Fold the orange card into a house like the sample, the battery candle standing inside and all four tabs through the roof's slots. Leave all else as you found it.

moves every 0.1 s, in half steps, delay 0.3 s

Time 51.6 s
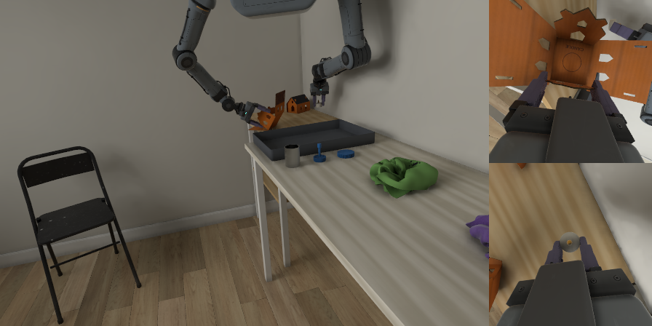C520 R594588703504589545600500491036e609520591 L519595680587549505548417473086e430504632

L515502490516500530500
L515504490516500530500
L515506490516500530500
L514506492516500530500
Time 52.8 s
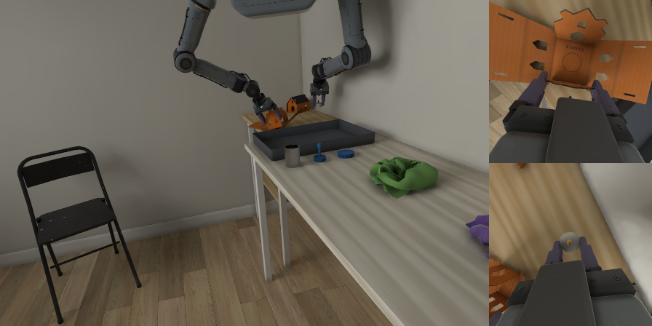C520 R594588703504589545600500491036e609520591 L529598674539586532586479453086e434508627

L506506498506502511508
hold
L501502502500500500500
L500502500
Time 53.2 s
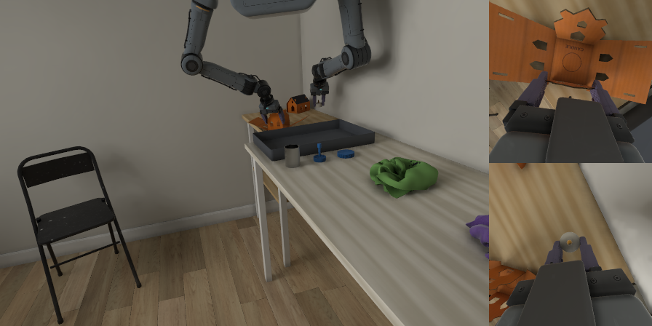C520 R595588703504589545600500491036e609520591 L531600673524588540588499452086e440511629

hold
hold
hold
hold
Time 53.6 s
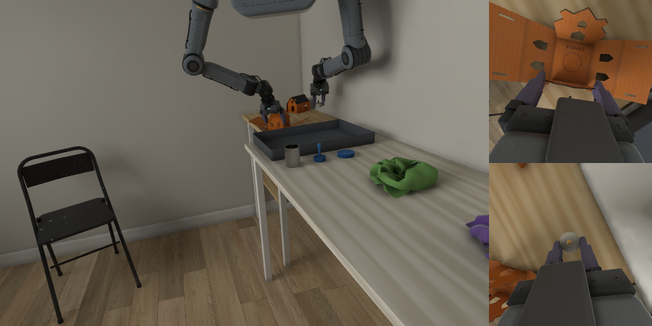C520 R594588703504589545600500491036e609520591 L531600673523588541587500451094e440511629

R493500495500494500500 L497498492
R486502488500488500500 L489496480
R473504478500480500500 L481494467501502502500e478490497
R465504472500470500500 L476492460501506502460e470486498
R459504468500464500500 L475494469500512500460e466484499
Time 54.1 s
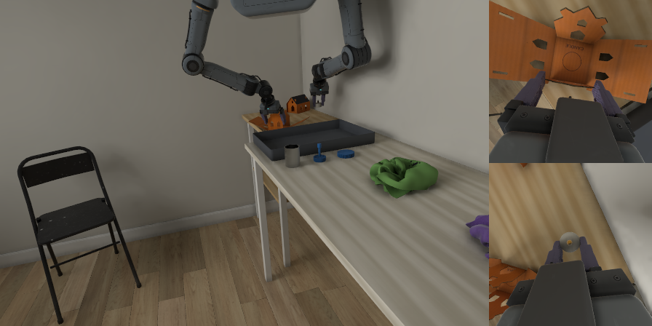C520 R593588702502589545600500496036e610520590 L530599671523588541587500452094e439510628

R458504467498464501500 L479498481500522500460
R457504465498464501500 L485498497500530500500
R457504465501462502500 L489500506498534501500
R457504465501462502500 L491502507498536501460
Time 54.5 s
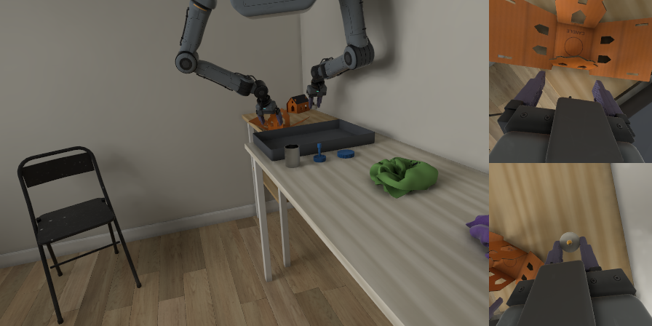C520 R584589695491589544598500521036e611520585 L525598664527588539582500443094e432507628

R459504464500464500500 L491502507500536500460
R456506464500464500500 L486502508500536500469
R456506464498462501500 L488502507498536501500
R459504464498462501500 L488500507498536501500
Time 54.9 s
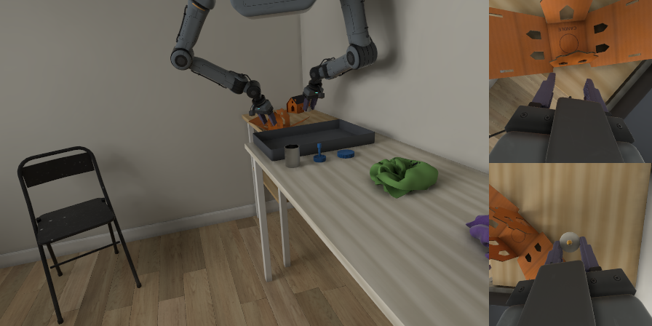C520 R574590686477589539586499551036e613519582 L522598666537588529561501421054e427502632

R460504466500464500500 L488500507499536498500
R459504464500464500500 L487502506500536500500e496478531
R459506464500464500500 L487502506500536500500
R457510475500468500500 L489500509500536500500
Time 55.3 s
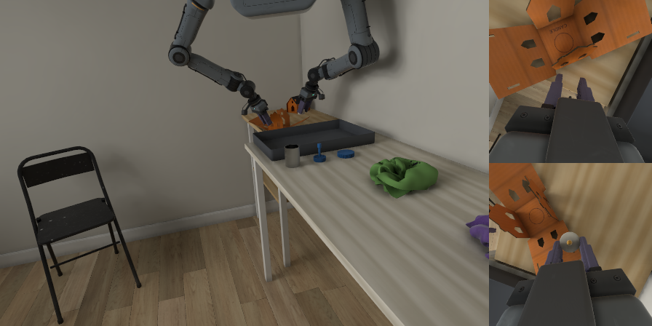C520 R565591679468589532571500571036e614519583 L520599667542589519540500408026e425498637

R455516485498476501500 L487502506498536501500
R448522503498486501500 L487502506498536501500
R445530518500492500500 L487500506498536501500
R446536528 L485500507500536500500
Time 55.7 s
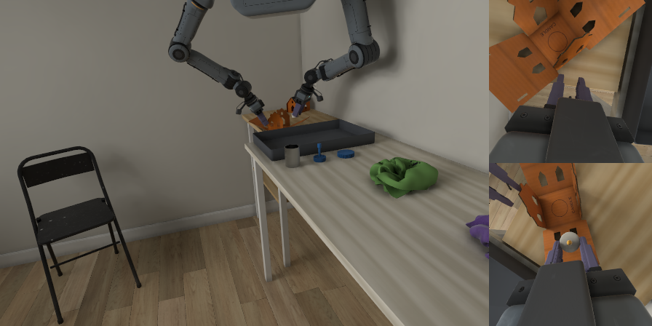C520 R556593673461589523552500586036e614519586 L516599668546589507513501401026e425494644

R447536530 L485502507500536500500
R454532526 L485502504498536501500
R465530520 L487500506500536500500
R479524512 L486500508500534500500
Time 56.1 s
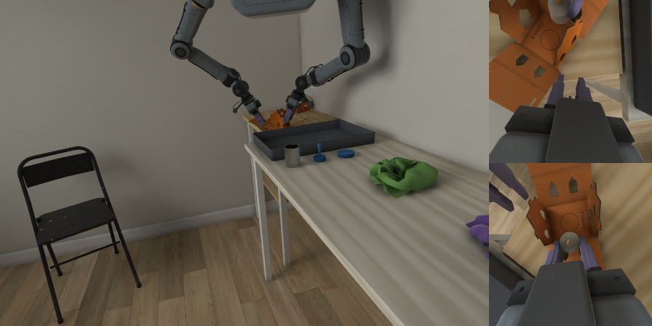C520 R543601678460589522549500587036e606520595 L513599669545589494485500401026e427492649

R491518505 L487502510498534501500
R498512501 L502502522498526501500
R501506502500500500514 L515502534500518500500
L529504533500510500500
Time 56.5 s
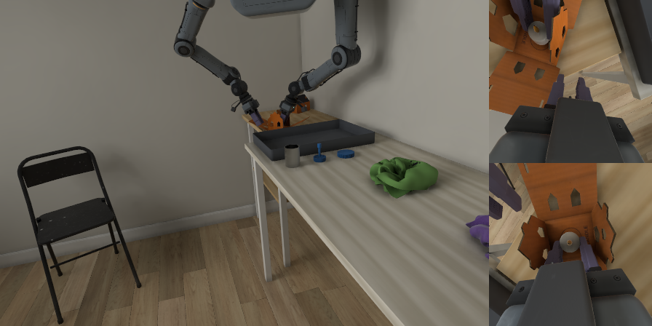C520 R538606681460589522549500587036e602520601 L510600671542589481459500409026e431490656

L537506524
L544510504
L541512488
L532512485
